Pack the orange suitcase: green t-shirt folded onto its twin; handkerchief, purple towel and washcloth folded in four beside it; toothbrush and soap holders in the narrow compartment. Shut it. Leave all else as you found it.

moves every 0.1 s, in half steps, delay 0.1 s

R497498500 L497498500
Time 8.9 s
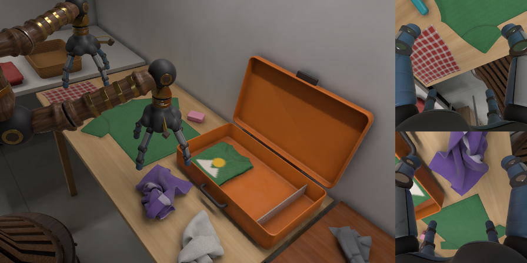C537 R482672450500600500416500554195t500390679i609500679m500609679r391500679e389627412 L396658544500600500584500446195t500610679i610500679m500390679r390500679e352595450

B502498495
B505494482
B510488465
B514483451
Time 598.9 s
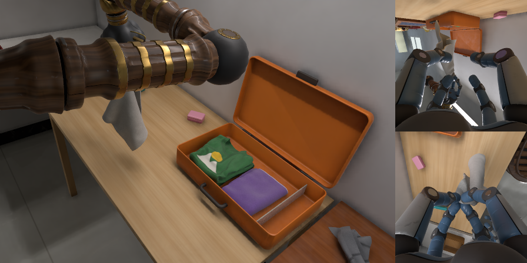C537 R453619483513598517401514493007t500485674i515498674m499512673r487499673e514562396 L394659507597517483500570571060t500540679i540500679m500460679r460500679e250612456

B487556468
Rr520501487 B488554470
B488551471
B488547473
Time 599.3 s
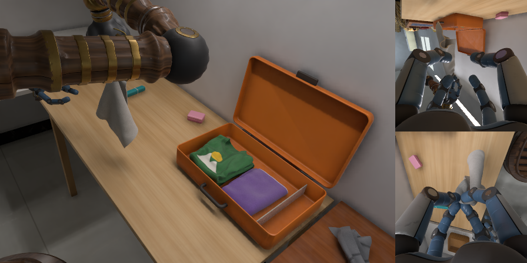C537 R442619486515598515401514502007t500485674i515498674m499512673r487499673e495562393 L386659515595517473507570571060t500540679i540500679m500460679r460500679e238612479

B490542476
B491537480
B493530483
B494522487
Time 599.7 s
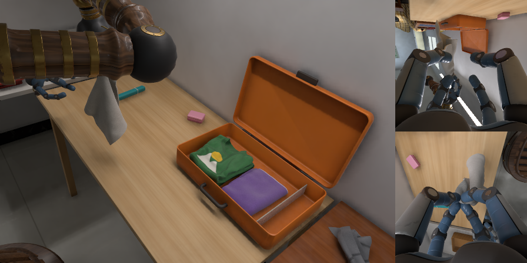C537 R434619489516598514402514510007t500485674i515498674m499512673r487499673e480562392 L380659522593517466512570570060t500540679i540500679m500460679r460500679e230612497

B496515492
B498507496
hold
hold
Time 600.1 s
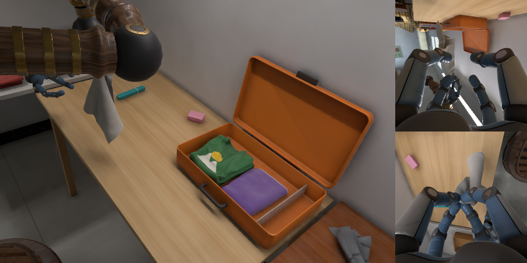C537 R431619490516598513402514513007t500485674i516498674m500512673r487499673e474562392 L378659525592517464514570570060t500540679i540500679m500460679r460500679e227612504

hold
hold
hold
hold
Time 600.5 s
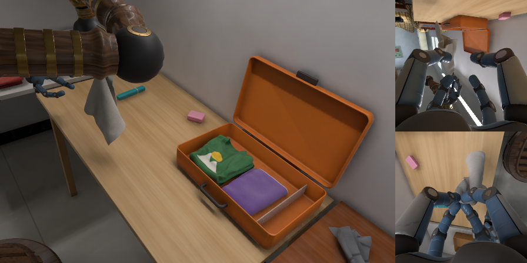C537 R432619490516598514402514513007t500485674i516498674m500512673r487499673e474562392 L379659525592518464514570570060t500540679i540500679m500460679r460500679e227612504

hold
hold
hold
hold
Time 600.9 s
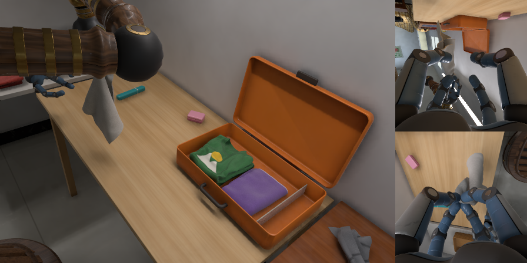C537 R431619490516598514402514513007t500485674i516498674m500512673r487499673e474562392 L379659525592517464514570570060t500540679i540500679m500460679r460500679e227612504

hold
R500494497 L499494499
R500480497e500484503 L500480497e503484503
R499464496e499466504 L500464497e503468503
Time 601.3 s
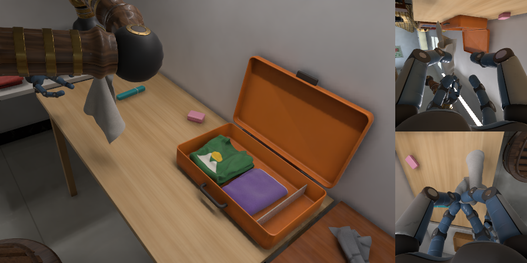C537 R431619490516598514402514513007t500485674i516498674m500512673r487499673e474562392 L379659525592517464514570570060t500540679i540500679m500460679r460500679e227612504

R499452496e499458504 L499452496e503460503
R499452496e499460504 L499452496e501460504
R500456497e499462504 L500458497e504462504
R500464497e497464503 L500464497e506464503
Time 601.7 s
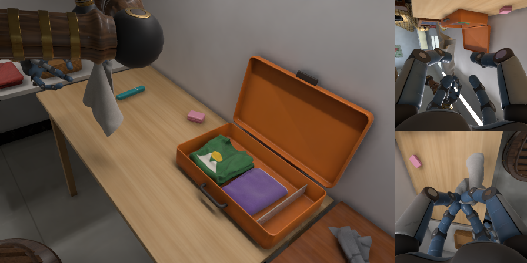C537 R431609490516598514402514513007t500485674i516498674m500512673r487499673e474553392 L379650525592518464514570570060t500540679i540500679m500460679r460500679e227603504

R500474497e499468501 L500474497e508468500
L500488497
hold
hold
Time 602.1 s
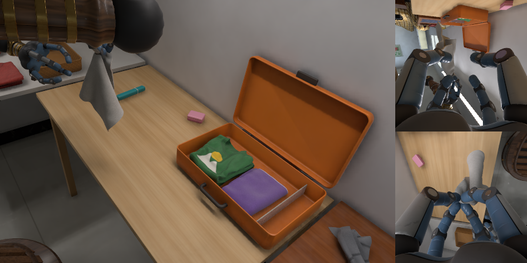C537 R431604490516598514402514513007t500485674i516498674m500512673r487499673e474547392 L379644525592518464514570570060t500540679i540500679m500460679r460500679e227597504

hold
hold
hold
hold
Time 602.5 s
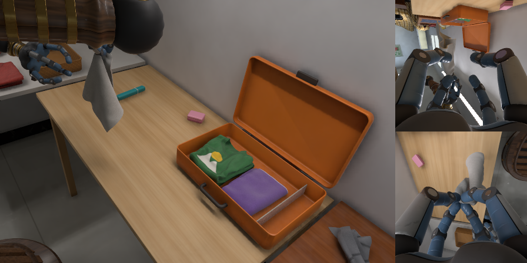C537 R431604490516598514402514513007t500485674i516498674m500512673r487499673e474547392 L379644525592518464514570570060t500540679i540500679m500460679r460500679e227597504

hold
hold
hold
hold
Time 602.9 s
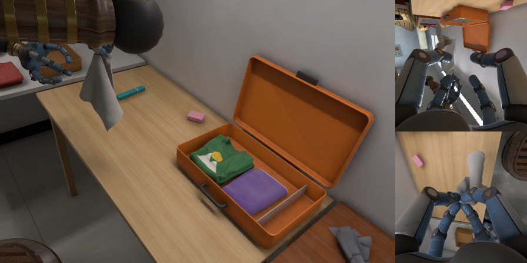C537 R431604490516598514402514513007t500485674i516498674m500512673r487499673e474547392 L379644525592518464514570570060t500540679i540500679m500460679r460500679e227597504

hold
hold
hold
hold
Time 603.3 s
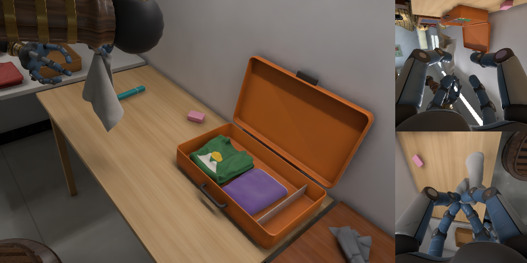C537 R431604490516598514402514513007t500485674i516498674m500512673r487499673e474547392 L379644525592518464514570570060t500540679i540500679m500460679r460500679e227597504

hold
hold
hold
hold
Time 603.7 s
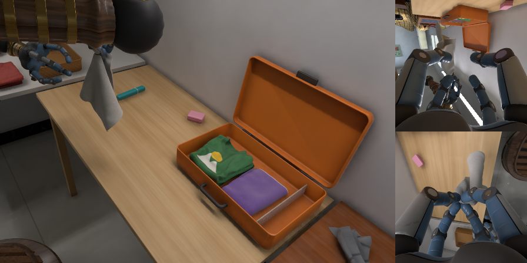C537 R431604490516598514402514513007t500485674i516498674m500512673r487499673e474547392 L379644525592518464514570570060t500540679i540500679m500460679r460500679e227597504

hold
hold
hold
hold
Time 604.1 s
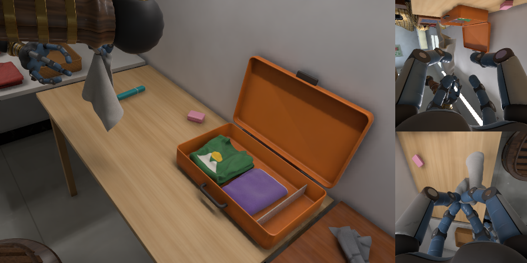C537 R431604490516598514402514513007t500485674i516498674m500512673r487499673e474547392 L379644525592518464514570570060t500540679i540500679m500460679r460500679e227597504

hold
hold
hold
hold
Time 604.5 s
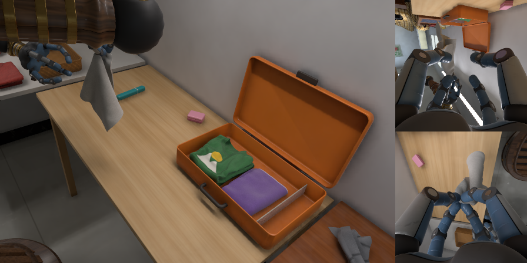C537 R431604490516598514402514513007t500485674i516498674m500512673r487499673e474547392 L379644525592518464514570570060t500540679i540500679m500460679r460500679e227597504

hold
hold
hold
hold
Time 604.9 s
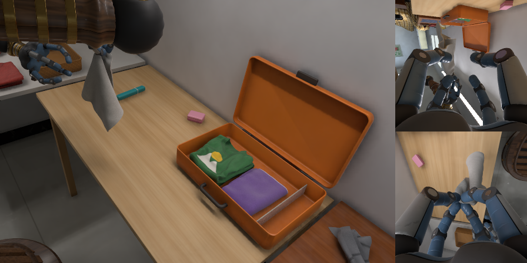C537 R431604490516598514402514513007t500485674i516498674m500512673r487499673e474547392 L379644525592518464514570570060t500540679i540500679m500460679r460500679e227597504

hold
hold
hold
hold
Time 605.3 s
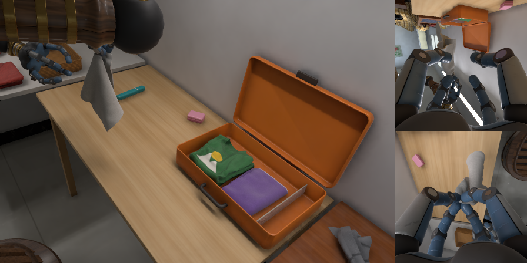C537 R431604490516598514402514513007t500485674i515498674m500512673r487500673e474547392 L379644525592518464514570570060t500540679i540500679m500460679r460500679e227597504

hold
hold
hold
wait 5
R500498497500496500500 L503500497t500498500i498500500m500502500r502500500
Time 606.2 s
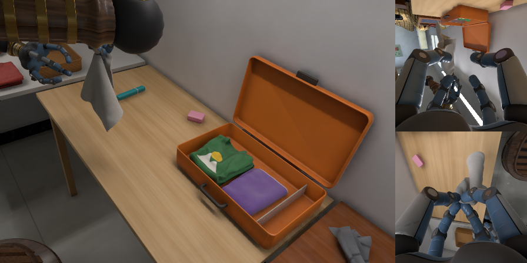C537 R431604490516598514402514513007t500485674i515498674m500512673r487500673e474547392 L379644525592518464514570570060t500540679i540500679m500460679r460500679e227597504

R501498499500490500500 L507500496499502499500t500493498i491500497m500509497r509500497
R503498497500486500500 L513502493499504496500t500497500i497500500m500502500r503500500
R504498499500482500500 L516504493499506496500t500496498i495500498m500505498r505500498
R504498499500478500500 L518504493497506497500t500490496i486500495m500513495r514500495
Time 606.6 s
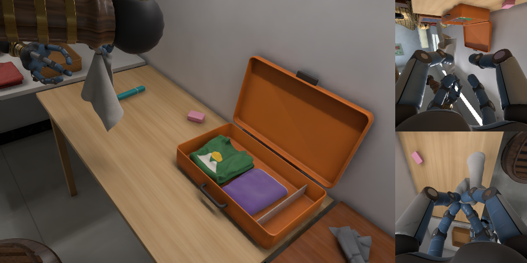C537 R432604490515598514401514506007t500485674i515498674m499512673r487499673e474547391 L380645524591516462517570569050t500535678i534500678m500466678r466500678e229599504

R504498499501474501500 L521506490497506497500t500499500i499500500m500501500r501500500
R506498500501472501500 L524506490497506494500t500496499i494500498m500506498r506500498
R506498500501470499500 L527506490497508494500t500506503i508500504m500493504r492500504e537522514
R506498500501470499500 L527508490497508494500e538518518
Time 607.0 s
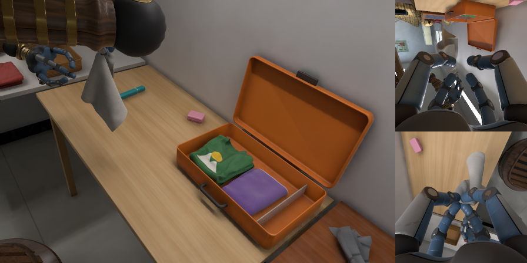C537 R433604491511598517402514487007t500485674i515498674m499512673r487499673e475547388 L385646523590512457522571567041t500531677i529500676m500471676r471500676e235603505

R506498500500470500500 L525508491497508494500e540520511
R506498500501468501500 L525506489497508494500e544532499
R507498499501468501500 L527508487497508494500i501500500r499500500e545540491
R507498499500470500500 L527508490497506494500
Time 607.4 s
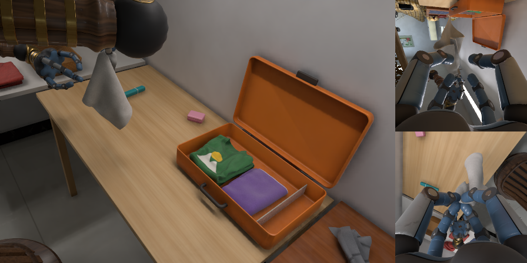C537 R434604492507598520408514463007t500485674i515499674m498512673r487499673e476547386 L391648521587507451530572563049t500535679i534500679m500466679r466500679e244608507

R506498500500470500500 L527508490497506494500
R504498501500470500500i478501486e503496494 L527506490496508496500e547528499
R506498500500470500500 L527506490496508496500e552534490
R507498499500470500500 L525508489497508494500e551528494
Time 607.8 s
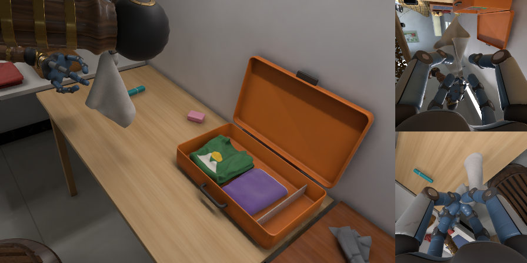C537 R435604493503598521420514442007t500485674i515499674m498512673r487498673e477546384 L397650519584502446536572559050t500535679i535500679m500466679r465500679e253615506

R506498500501468501500m503478486 L527508487497508494500e552526496
R506498500501468501500 L527508490497508494500e554530489
R506498500500470500500t500513492r520502486 L527508490497506494500e557532486
R506498500501470499500 L527508490497506494500e557528489
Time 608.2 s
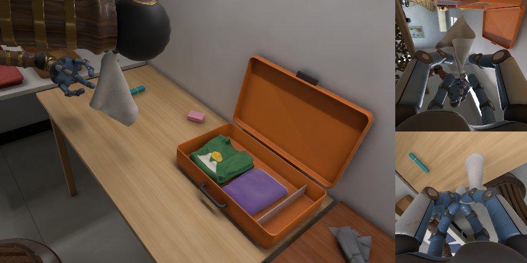C537 R437604493497598521436514424006t500485674i515500674m497511673r487498674e477546382 L403652517580497440543572554050t500535679i535500679m500466679r465500679e264622504

R504498501501470499500i478500486 L525506489497508494500e555518499
R506498500500470500500 L527506487497508494500e557514500
R506498500500468500500 L527508490497508494500e558514499
R506498500501468501500 L528508489496508496500
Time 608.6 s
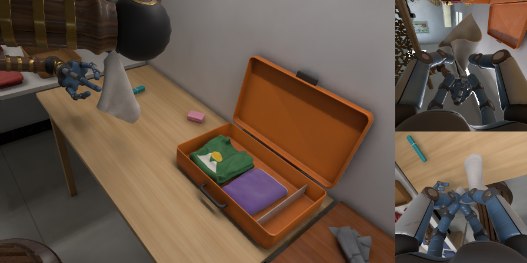C537 R438604494493598519456514411006t500485674i514500674m496511674r487497674e477546383 L409654515576491436550571550050t500535679i535500679m500466679r465500679e275626502

R507498501501470501500 L525506489496506496500
R506498500500472500500 L524506490497506494500
R503498500500474500500 L524506490497506494500e551500508
R503498500500478500500 L520504491499506496500e548502503
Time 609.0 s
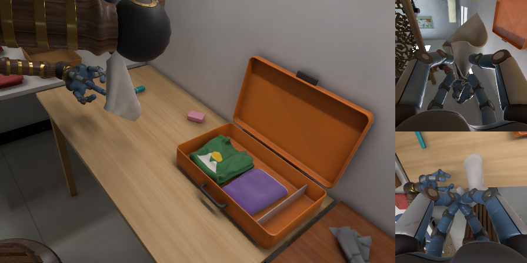C537 R439604495488598517478514403006t500486674i514500674m496511674r487497674e477546383 L414656513572486432556570544050t500535679i535500679m500466679r465500679e285627503

R504498499500480500500t500513492 L516502490499504496500e540502503
R503498497501484499500 L513500493499502499500e533500501
R500498497501490499500 L510502493499502499500e528500500
R500498497500496500500 Le520500503
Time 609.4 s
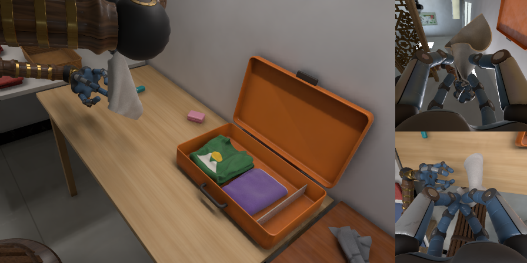C537 R440604496485598515494514401005t500486674i514501674m495511674r487496673e477546384 L418657512569483429559570541050t500535679i535500679m500466679r465500679e293628503

hold
R500498497500500500500
hold
hold
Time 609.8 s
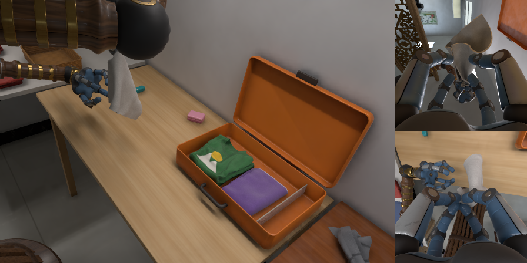C537 R440604496485598515496514401005t500486674i514501674m495511674r487496673e477546385 L419657512568482429560569540050t500535679i535500679m500466679r465500679e295628503

hold
hold
hold
hold
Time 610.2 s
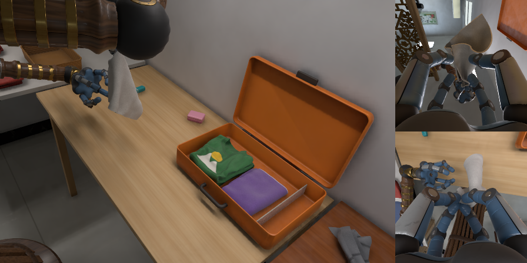C537 R440604496485598515496514401005t500486674i514501674m495511674r487496673e477546385 L419657512568482429560569540050t500535679i535500679m500466679r465500679e295628503

hold
hold
hold
hold
R500498494503500503500
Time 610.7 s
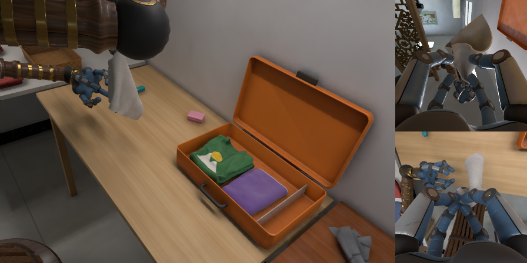C537 R440604496485598515496514401005t500486674i514501674m495511674r487496673e477546385 L419657512568482429560569540050t500535679i535500679m500466679r465500679e295628503

R501498493504502504500
R504498493507506507500
R501498493510506510500
R501500493510506513500
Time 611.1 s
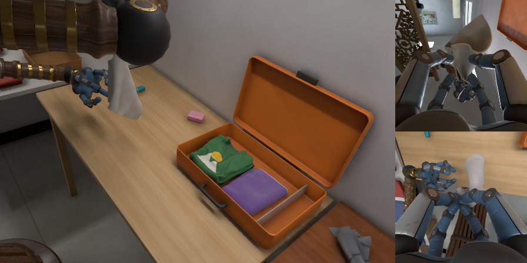C537 R440604495482597518493517402005t500486674i514501674m495511674r487496674e477549382 L419657512568482429560569540050t500535679i535500679m500466679r465500679e295628503

R503500492511508514500
R506498492516510516500e504536456
R506500489517512517500e503540452
R504500490516512518500
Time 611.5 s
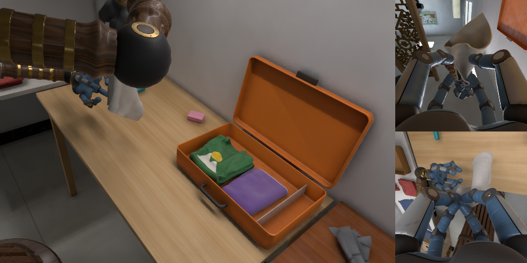C537 R441604495474592528485525404005t500486674i514500674m495511673r487496673e478556373 L419657512568482429560569540050t500535679i535500679m500466679r465500679e295628503

R504502490516510518500i478500486
R504502490514510517500
R503500492514512517500
R503500492516512518500t500514492
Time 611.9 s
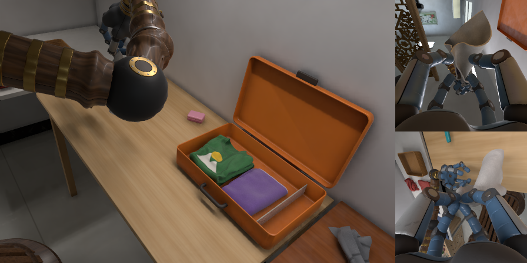C537 R442604493465584541473533410005t500486674i514500674m495511674r488497673e478566363 L419657512568482429560569540050t500535679i535500679m500466679r465500679e295629503

R503502492517510517500
R504502490517510517500m505479485
R504500490514512517500t500514491i477499485r518504488e480548463
R503500492514512517500e479546465
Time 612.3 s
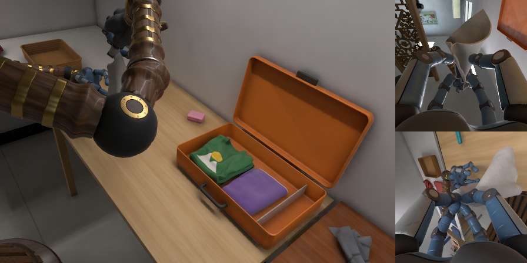C537 R443605493459573554460539417004t500486675i514501674m495510673r490496672e474578353 L419657512568482429560569540050t500535679i535500679m500466679r465500679e295629503

R501502493517510517500 L499498499
R501502493516510516500
R503500492513510516500m505478485
R501500493511508514500
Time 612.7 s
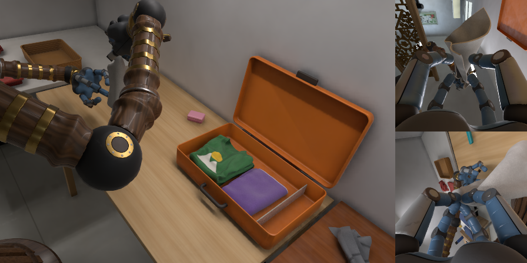C537 R443605492456561566449543426004t500486675i514501674m495510673r491496672e468590345 L419657512568482429560569540050t500535679i535500679m500466679r465500679e295628503

R500500494511506511500
R500500494508506508500
R500500497506504506500
hold
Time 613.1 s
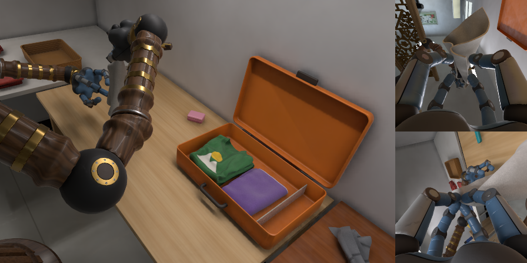C537 R444605491454552572441543432004t500486675i514500674m495510674r491496672e462598341 L419657512568482429560569540050t500535679i535500679m500466679r465500679e295628503

hold
hold
hold
hold
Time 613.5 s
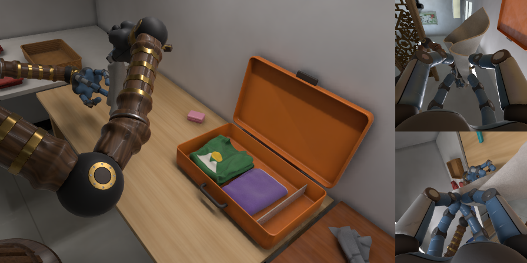C537 R444605491454550573440543433004t500486675i514500674m495510674r491496672e462599340 L419657512568482429560569540050t500535679i535500679m500466679r465500679e295628503

hold
hold
hold
hold
